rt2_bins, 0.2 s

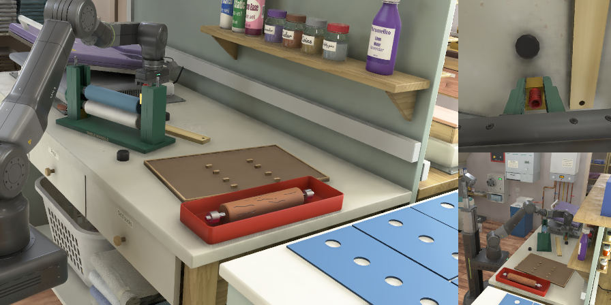R 694 246 34, 0 0 -100, -98 -18 0, 24. Camera -444 -1162 570, 69 64 -35, 70 -71 7

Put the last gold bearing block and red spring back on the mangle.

0 121 129 159 128 128 128 255
